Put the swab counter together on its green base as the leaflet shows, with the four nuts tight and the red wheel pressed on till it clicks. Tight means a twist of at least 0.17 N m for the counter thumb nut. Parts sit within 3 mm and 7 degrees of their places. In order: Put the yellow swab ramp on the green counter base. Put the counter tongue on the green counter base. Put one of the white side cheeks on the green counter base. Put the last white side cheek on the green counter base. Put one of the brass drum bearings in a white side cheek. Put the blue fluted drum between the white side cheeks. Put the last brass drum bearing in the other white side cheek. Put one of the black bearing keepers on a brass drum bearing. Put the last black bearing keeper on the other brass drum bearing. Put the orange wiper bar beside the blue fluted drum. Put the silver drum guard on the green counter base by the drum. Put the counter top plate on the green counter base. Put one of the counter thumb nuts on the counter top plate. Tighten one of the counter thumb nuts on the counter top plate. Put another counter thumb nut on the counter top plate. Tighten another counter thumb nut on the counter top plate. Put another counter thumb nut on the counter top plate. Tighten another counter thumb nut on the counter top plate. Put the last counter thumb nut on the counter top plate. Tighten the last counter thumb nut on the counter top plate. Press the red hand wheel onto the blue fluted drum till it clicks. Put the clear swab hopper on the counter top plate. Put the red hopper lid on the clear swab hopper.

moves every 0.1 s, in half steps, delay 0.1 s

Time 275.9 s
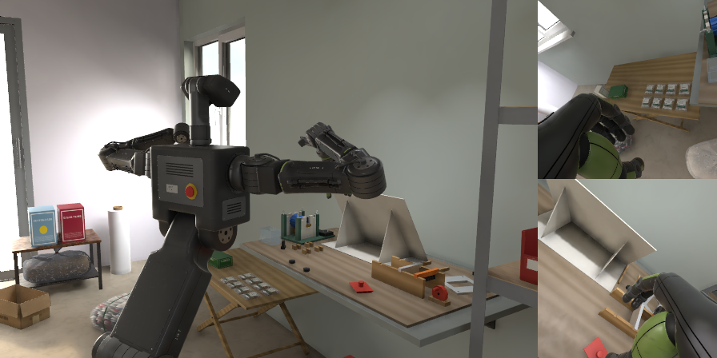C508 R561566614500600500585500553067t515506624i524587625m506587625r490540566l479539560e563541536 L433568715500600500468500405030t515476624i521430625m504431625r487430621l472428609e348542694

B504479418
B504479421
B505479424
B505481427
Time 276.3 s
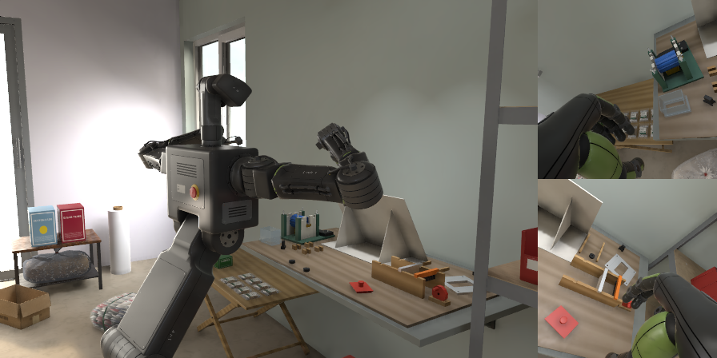C508 R569566581500600500595500531067t515506624i524587625m506587625r490540566l479539560e553541504 L470568710500600500446500416030t515476624i521430625m504431625r487430621l472428609e382542710

B504482432
B504483437
B504485443
B503487448
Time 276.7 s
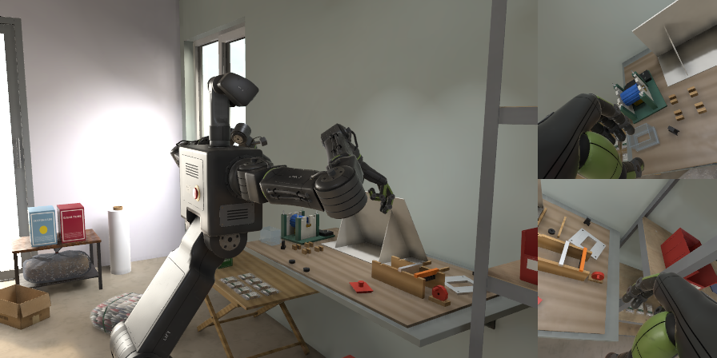C508 R570566553500600500599500511067t515506624i524587625m506587625r490540566l479539560e538541480 L498568699500600501430500428030t515476624i521430625m504431625r487430621l472428609e413542717

B503488455
B503490462
B502492470
B502494477
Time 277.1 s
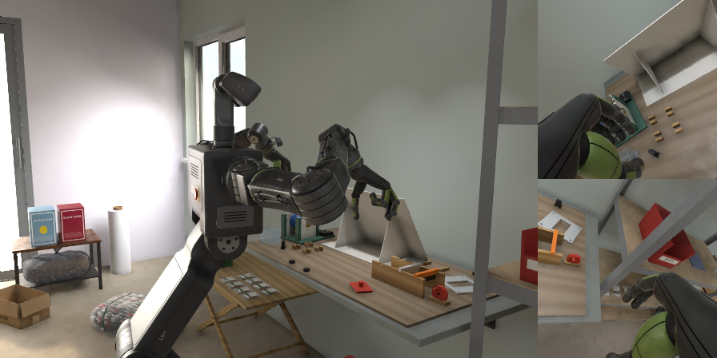C508 R568566535500600500600500498067t515506624i524587625m506587625r490540566l479539560e526541467 L515568690500600501422500438030t515476624i521430625m504431625r487430621l472428609e435542718

B501496485
B501498492
hold
hold
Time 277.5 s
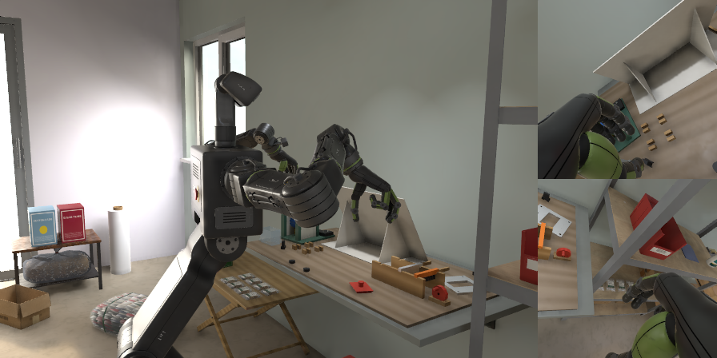C508 R567566530500600500600500494067t515506624i524587625m506587625r490540566l479539560e521541462 L520568686500600501419500441030t515476624i521430625m504431625r487430621l472428609e443542718

hold
hold
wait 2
Lt500505502i500493502m501505497r501502500
Lt500517502i498480502m501518483r501516491l502509498
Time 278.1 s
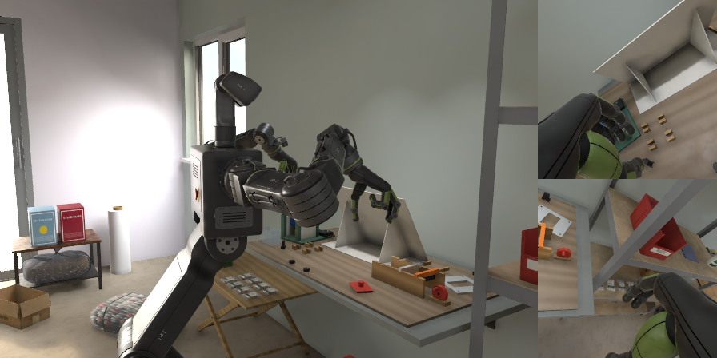C508 R567566530500600500600500494067t515506624i524587625m506587625r490540566l479539560e521541462 L520568687500600501419500441030t515476624i521430625m504431625r487430621l472428609e443542718

Lt500529500i496470500m502523466r502528473l506527485
Lt500530497i495472496m502518458r502527453l507532466
Lt500521497m501508471r502513457l504522457
Lm501502483r501503476
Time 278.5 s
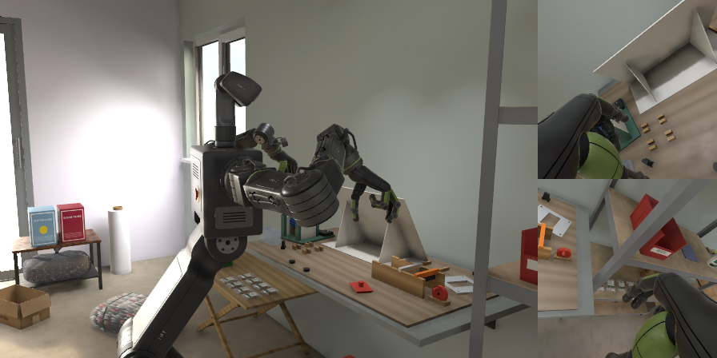C508 R567566530500600500600500494067t515506624i524587625m506587625r490540566l479539560e521541462 L520568687500600500419500441059t515502625i517401626m506455592r489458594l478454594e443542718

Lt500504499m500500493l500500483
Lr500500498
L499504502500502500500t500493501i499507500m500500498r500499496
L498518510502510501500t500489501i499511500
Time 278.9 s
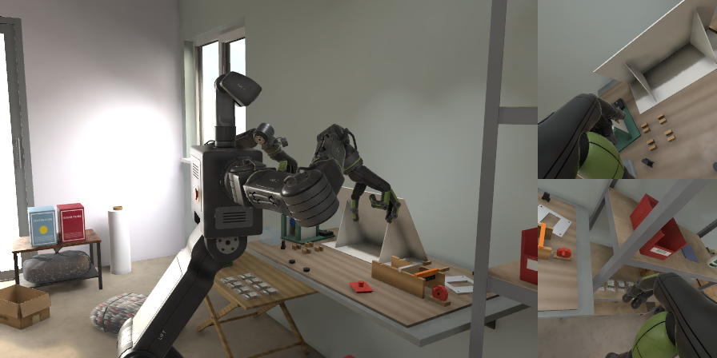C508 R567566530500600500600500494067t515506624i524587625m506587625r490540566l479539560e521541462 L520568687500600501419500441070t515512623i516399625m506456575r490461570l479461561e443542718

L498536523504520501500t500486501
L498560535506532500500t500487500i500510499
L498578546508544501500t500488500i500512500
L497592554508550501500t500487500i500513500
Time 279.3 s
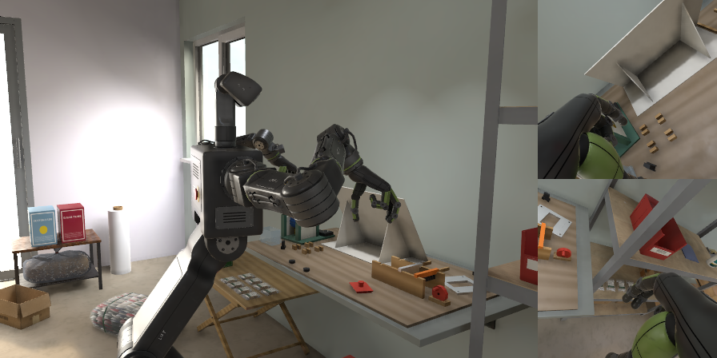C508 R567566530500600500600500494067t515506624i524587625m506587625r490540566l479539560e521541462 L520576691499600503412501453049t515498624i515411625m506456574r490460566l479462560e432541715

L497598556510554502500t500488500i500513500
L496600558511554500500t500489500i500512500
L499596557511552500500t500491500i500507500
L498588552509548499500t500491500i500505500e509504503
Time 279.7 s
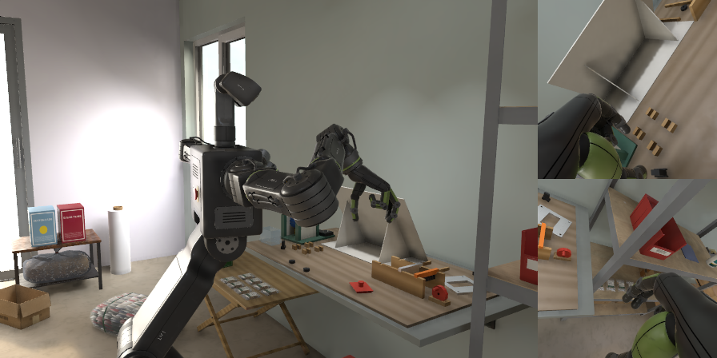C508 R566566530500600500600500494067t515506624i524587625m506587625r490540566l479539560e521541462 L519597703500599511401501490027t515483624i515427625m506456574r490460566l479462560e421537710

L499574544508540501500t500501500l500499499
L499552532506528500500t501497499i501508499m500500499r500500498l500499498
L498530516504518499500t500496500i500502500m500500501r499500500l500499500
L497512508t500495499i500503499m499500500r499500500l501500500
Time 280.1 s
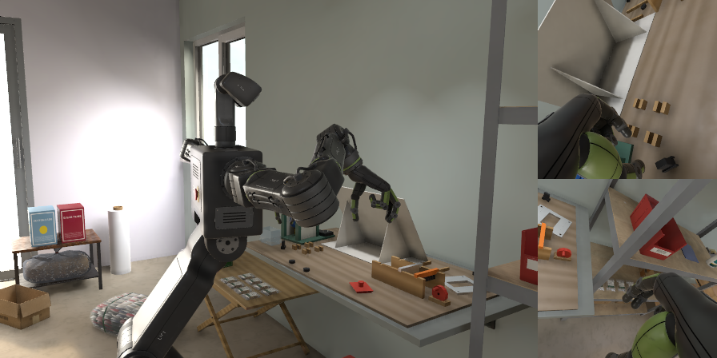C508 R567566530500600500600500494067t515506624i524587625m506587625r490540566l479539560e521541462 L518613713503599516402500519019t515478624i515432625m506457574r490460566l479461559e424538711

L499502502t500501500i500498500m500500501r500500501l500500501
L500498500500500500500t500499500i500501500
Lt500495499i500505499m500500498r500500499l500500499
Lt501490498i501510498m500500497r500500497l501500497
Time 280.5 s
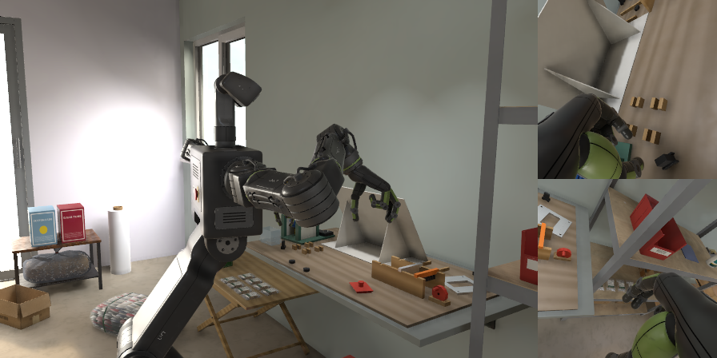C508 R567566530500600500600500494067t515506624i524587625m506587625r490540566l479539560e521541462 L518615714504598517403500522015t515475624i516434625m506457574r490460566l478461560e424538711

Lt500501500i500498500m500500501r500500501l501500500
Lt499503501i499494501m500500502r500500501l500500501
Lt499505502
L502498501
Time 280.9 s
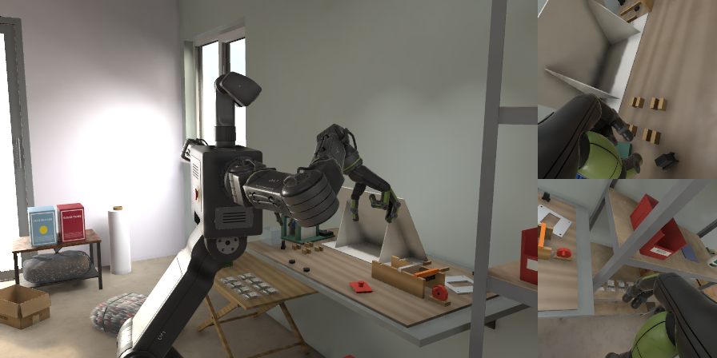C508 R567566530500600500600500494067t515506624i524587625m506587625r490540566l479539560e521541462 L518615714504598517403500522010t515472623i516436624m506457574r490460566l479461559e424538711

hold
hold
hold
L495518502
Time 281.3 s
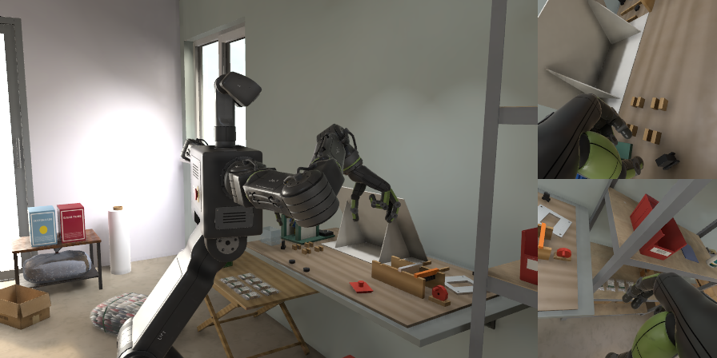C508 R567566530500600500600500494067t515506624i524587625m506587625r490540566l479539560e521541462 L518615714504598517403500522014t515474625i515433625m506457574r490460566l478461559e424538712

L489538507
L486554510
L488558510500502500500
L492556505
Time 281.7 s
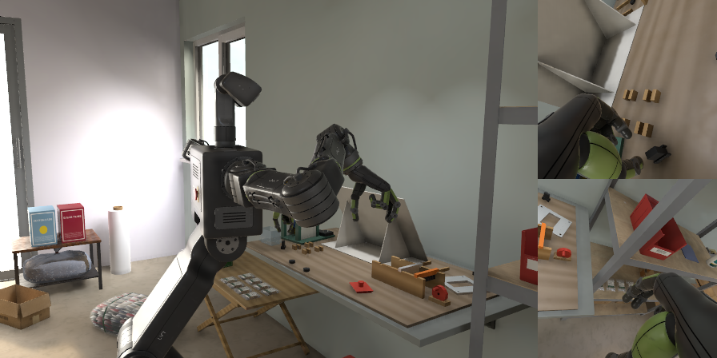C508 R567566530500600500600500494067t515506624i524587625m506587625r490540566l479539560e521541462 L516623716504598517403500523014t515474625i515433625m506457574r490460566l478461559e426539712

L497548501
L499536497
L500524500
L500512500
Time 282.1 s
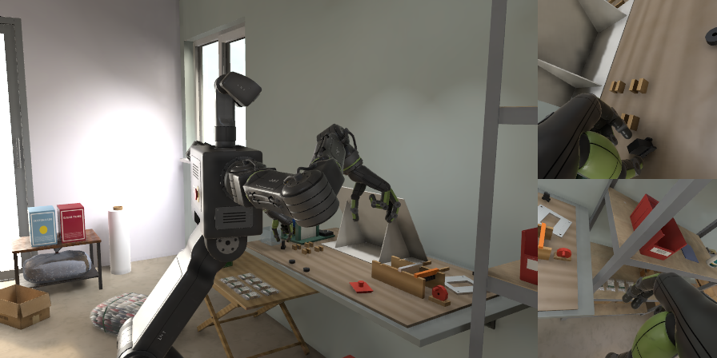C508 R567566530500600500600500494067t515506624i524587625m506587625r490540566l479539560e521541462 L515633716504598517403500524014t515474625i515433625m506457574r490460566l478461559e430541714

hold
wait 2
Lt500493500i500503501
hold
Li500504500
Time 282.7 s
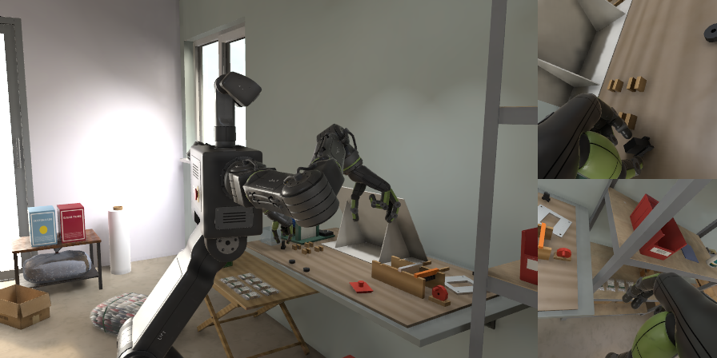C508 R567566530500600500600500494067t515506624i524587625m506587625r490540566l479539560e521541462 L515634716504598517403500524013t515473625i515434625m506457574r490460566l478461559e431542714

Lt500494500i500507500
Lt500495500i501507500
Lt500495500i501506500
Li501506500
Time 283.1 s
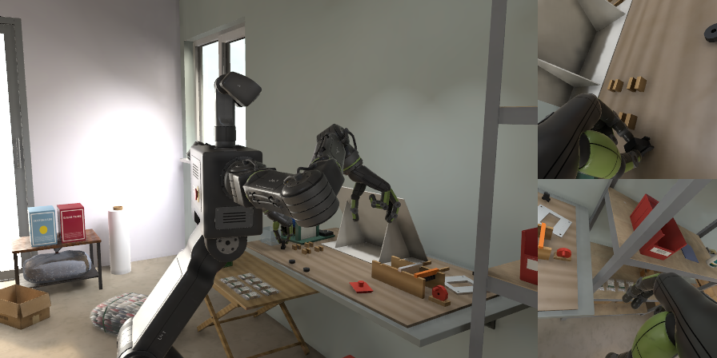C508 R567566530500600500600500494067t515506624i524587625m506587625r490540566l479539560e521541462 L515634716504598517403500524001t515465625i515440626m506457574r490460566l478461559e430542714

Lt501495498i501506498m500500499
Lt501491496i501510496m500500497r500499498l501500498
Lt501488495i501511495r500500497
Lt501488496i502511496m500500497l501499497
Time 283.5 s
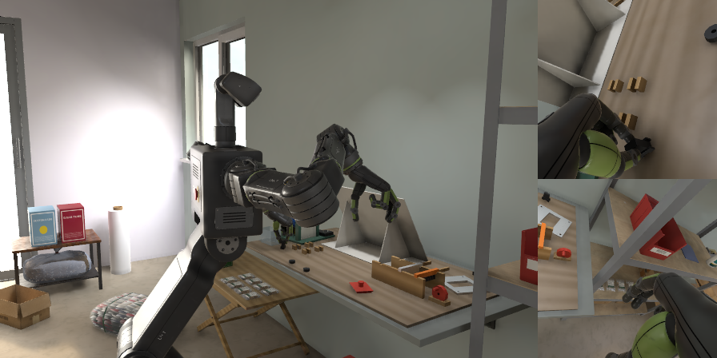C508 R567566530500600500600500494067t515506624i524587625m506587625r490540566l479539560e521541462 L515634716504598517403500524000t515464625i516442626m506457573r490460565l478461559e430542714

Lm500500497r500500497
Lm500500497r500500497l501500498
Lm500500497l500500498
Lm500500497r500500497l500500498
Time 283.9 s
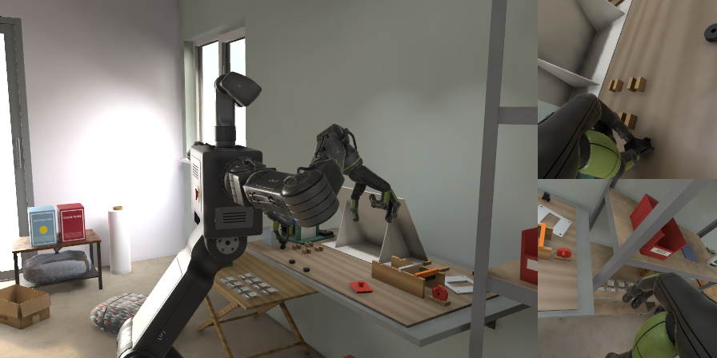C508 R567566530500600500600500494067t515506624i524587625m506587625r490540566l479539560e521541462 L515634716504598517403500524000t515463624i516442626m506456570r490460562l479460556e430542714

hold
Lm500500497r500499497l500499498
L501494498
L500488500t502489497m500500497r500499498l500499498
L500484500
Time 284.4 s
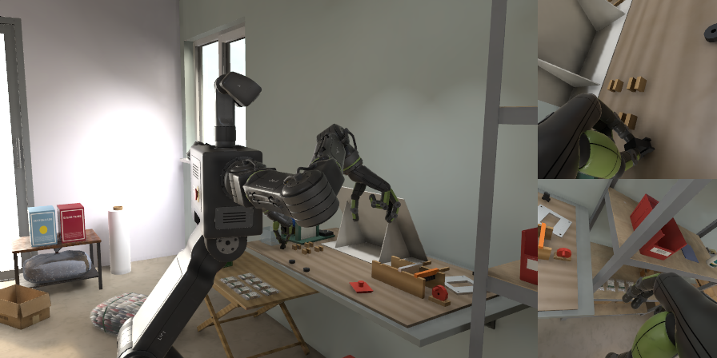C508 R567566530500600500600500494067t515506624i524587625m506587625r490540566l479539560e521541462 L515634716504598517403500524000t515463624i516442626m506456565r490459558l478459553e430541714

L498486499
L499490497m500499499r500499499l500499499
L501494498
hold
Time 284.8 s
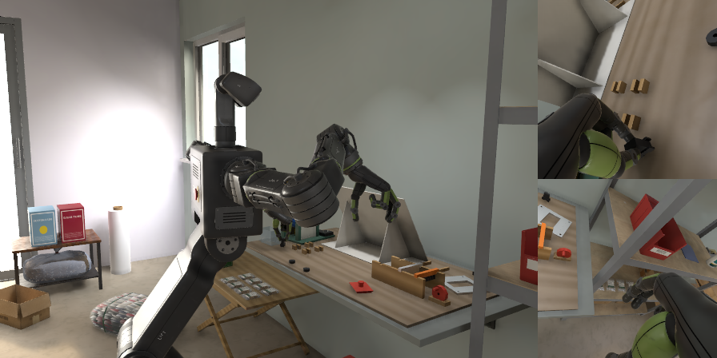C508 R567566530500600500600500494067t515506624i524587625m506587625r490540566l479539560e521541462 L515631716504598517403500523000t515463624i516442626m506456564r490459557l478458552e429541714

Lr499499499
hold
L502488501
L503470503501504498500
L505444508500512494500
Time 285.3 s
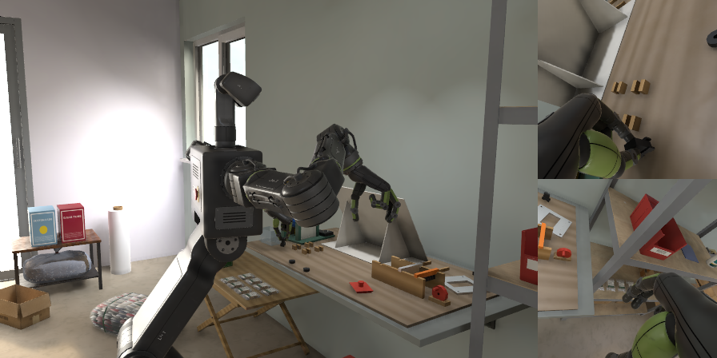C508 R567566530500600500600500494067t515506624i524587625m506587625r490540566l479539560e521541462 L516630716504598517403500523000t515463624i516442626m506455563r490457556l478458551e429540714

L509418516500518489500
L513398522501526485500e469496485
L518388526502530484500e471510487
L525390537502532482500
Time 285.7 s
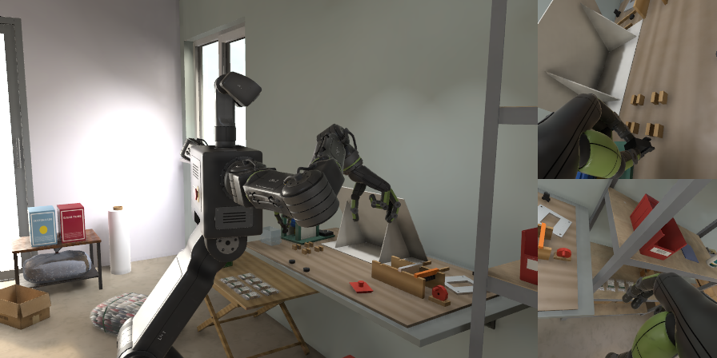C508 R567566530500600500600500494067t515506624i524587625m506587625r490540566l479539560e521541462 L518615720513598517407506535000t515463624i516442626m506455563r490457556l478458551e423538711

L537402551500534481500
L551430570500534483500
L563466584498532482500
L566500588497530484500
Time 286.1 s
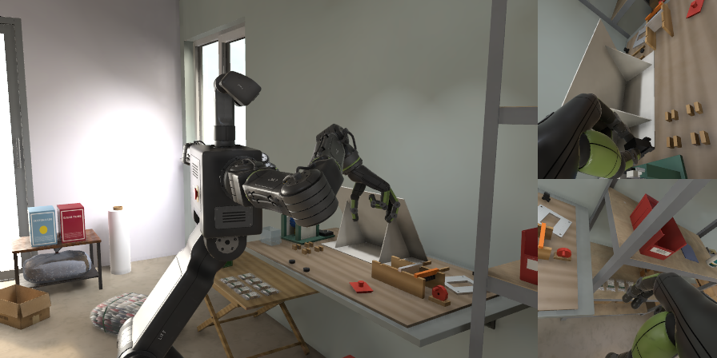C508 R566566530500600500600500494067t515506624i524587625m506587625r490540566l479539560e521541462 L526595731529595513419517556000t515463624i516442626m506455563r490457556l478458551e427542713

L561520579499526485500
L545526563500520487500
L529522542501512492500
L515512524499506496500
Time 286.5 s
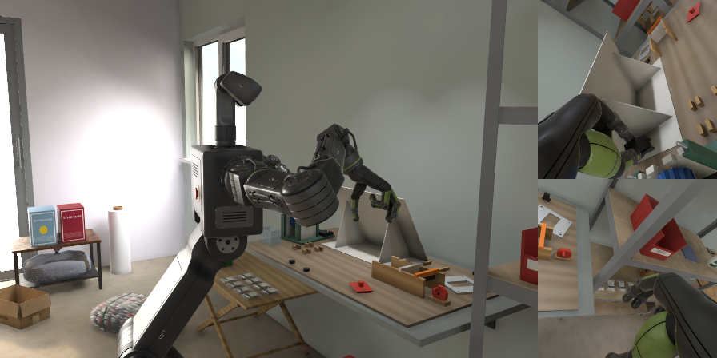C508 R567566531500600500600500494067t515506624i524587625m506587625r490540566l479539560e521541462 L539598747540592503434526570000t515463624i516442626m506455563r490457556l478458551e450547719

hold
L499498502
hold
hold
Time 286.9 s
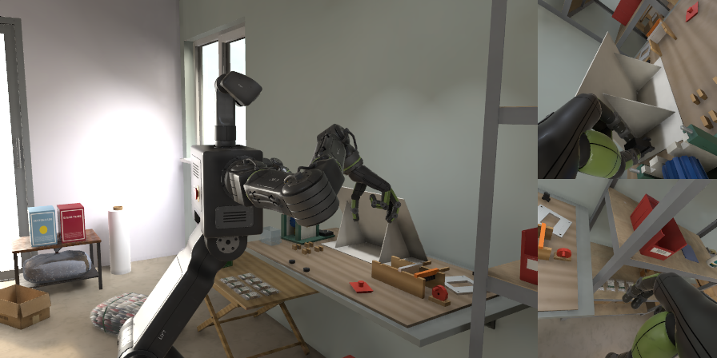C508 R567566530500600500600500494067t515506624i524587625m506587625r490540566l479539560e521541462 L541600750541591502436528572000t515463624i516442626m506455563r490457556l478458551e456549719

L498508499503498499500
L497520501503496499500
L497522501502496501500
L500516500
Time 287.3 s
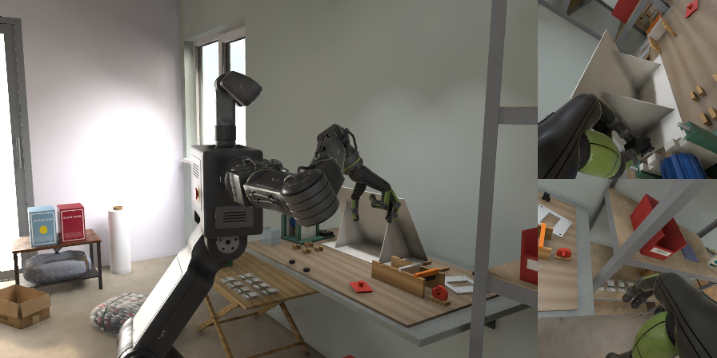C508 R567566530500600500600500494067t515506624i524587625m506587625r490540566l479539560e521541462 L541602751542591503435527571000t515463624i516442626m506455563r490457556l478458551e456549719

L501508498
L499502497
hold
hold
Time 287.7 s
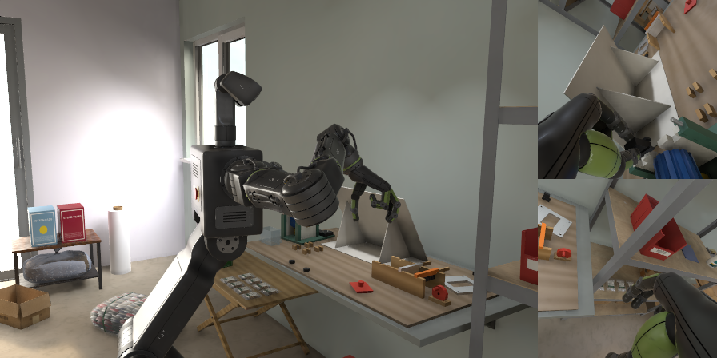C508 R567566530500600500600500494067t515506624i524587625m506587625r490540566l479539560e521541462 L541604751541591504435526571000t515463624i516442626m506455563r490457556l478458551e456550719

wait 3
L499496497
hold
hold
L498496499
hold
L499500497
L501504496502498501500t503489497
L501506496503498503500
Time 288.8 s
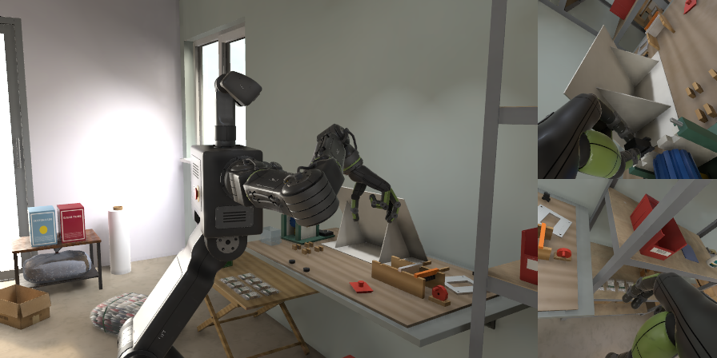C508 R567566530500600500600500494067t515506624i524587625m506587625r490540566l479539560e521541462 L541605751541591504435526571000t515463624i516442626m506455563r490457556l478458551e456550719

L499506497
L499504497
L497504497
L497502497
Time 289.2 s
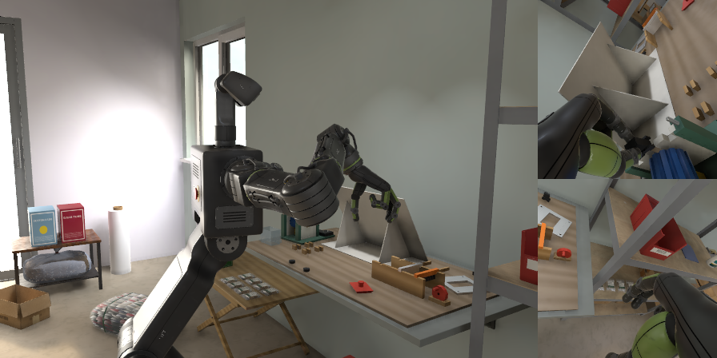C508 R567566530500600500600500494067t515506624i524587625m506587625r490540566l479539560e521541462 L541606751540591506434525571000t517463625i516442626m506455563r490457556l478458551e456550719

L497502497
L499500497497502503500
L502500501493504508500
L505500504490504511500
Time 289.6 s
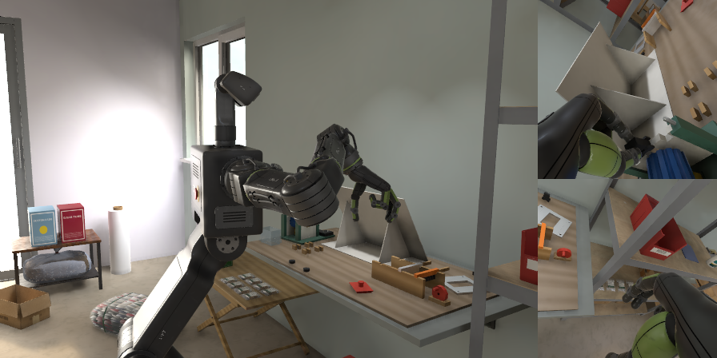C508 R567566530500600500600500494067t515506624i524587625m506587625r490540566l479539560e521541462 L541607750539592504434525571000t517463625i516442626m506455563r490457556l478458551e456550719

L507500505488504515500
L506498502489504513500
L505498498493502508500
Le508510496
